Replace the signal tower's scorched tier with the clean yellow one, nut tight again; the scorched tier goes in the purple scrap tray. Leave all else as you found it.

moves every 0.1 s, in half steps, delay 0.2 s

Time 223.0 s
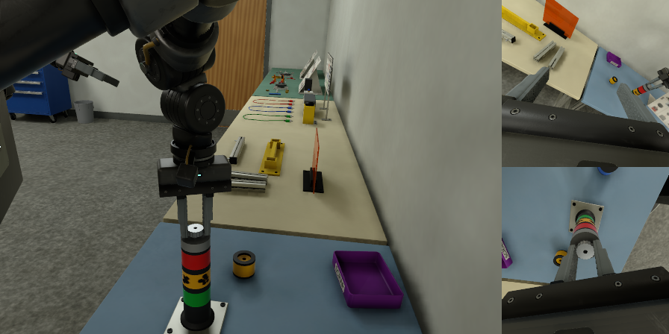C523 R479584383500600500411500454026e492480332 L403542511591541491504471404110e295538477

R500500500500382500500e488484506
R500500500500380500500
R500500500500380500500
R500500500500378500500e487484505
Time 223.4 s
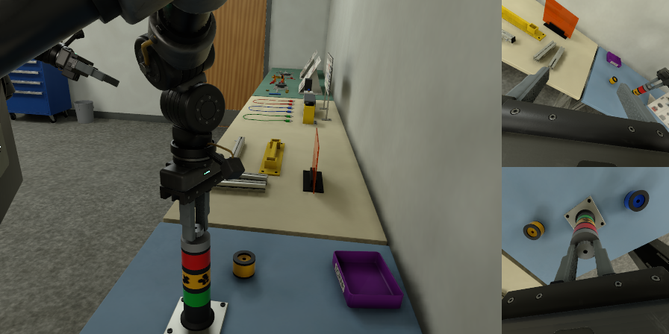C523 R479584383500600500471500404026e490477333 L403542511591541491504471404110e295538477

R500500500500388500500
R500500500500424500500
hold
hold
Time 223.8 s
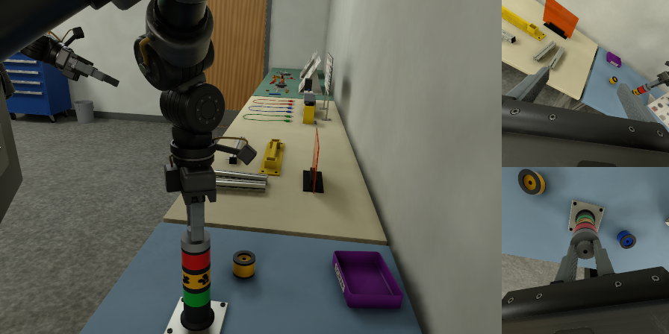C523 R479584383500600500541500409026e488475334 L403542511591541491504471404110e295538477

hold
R500500500500502500510
R500500500500510500500
R500500500500548500500
R500500500500588500500
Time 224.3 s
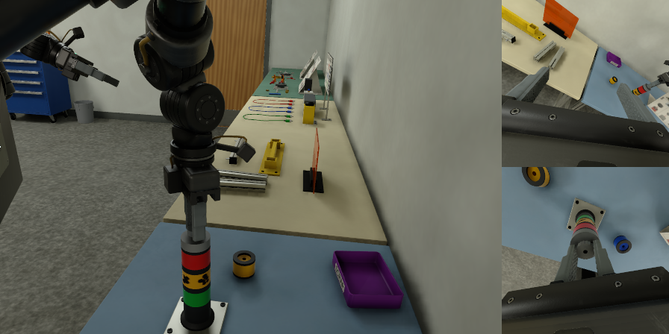C523 R479584383500600500542500409026e488475334 L403542511591541491504471404110e295538477

R500500500500614500500e510510494
R498500500500620500500
R500500498500620500500
R500500500500620500500
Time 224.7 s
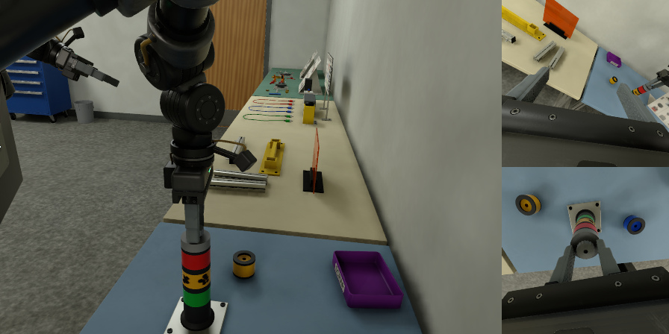C523 R479584383500600500476500403036e490477333 L403542511591541491504471404110e295538477

R500500500500620500500e512512494
R500500500500622500500
R500500500500620500500
R500500500500620500500
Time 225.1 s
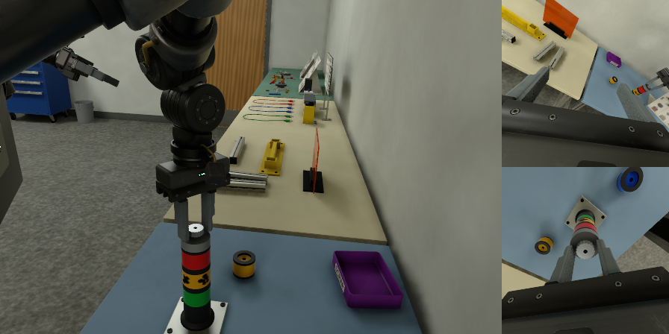C523 R479583383500600500413500450036e492480332 L403542511591541491504471404110e295538477

R500500500500620500500e507510495
R500500498500618498500
R500500498500618500500
R498500500500620500500
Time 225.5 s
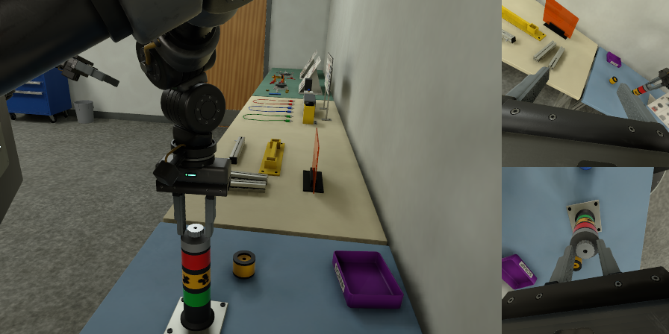C523 R479584383500600500404500528036e494482331 L403542511591541491504471404110e295538477

R500500500500622500500
R500500500500620500500e506510501
R500500500500620500500
R500500500500620500500
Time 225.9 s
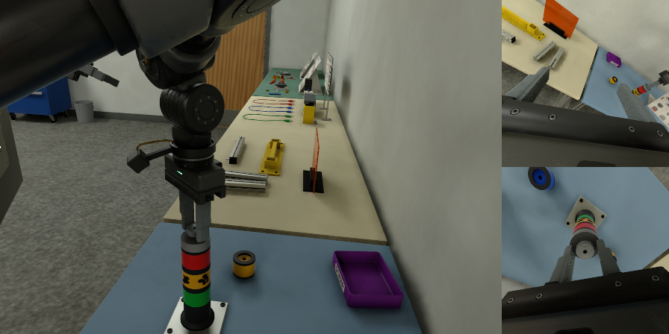C523 R479584383500600500454500589036e496486331 L403542511591541491504471404110e295538477

R500500500500620500500
R500500498500620500500e506512499
R500500498500618500500
R500500498500620500500
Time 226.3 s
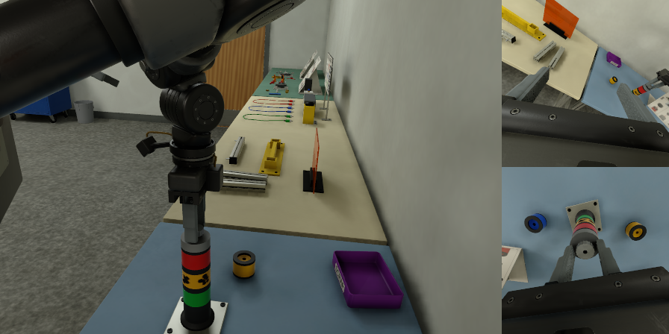C523 R479584383500600500532500595036e498488330 L403542511591541491504471404110e295538477

R500500500500620502500
R500500500500620502500e504512499
R500500500500618500500
R500500500498618500500
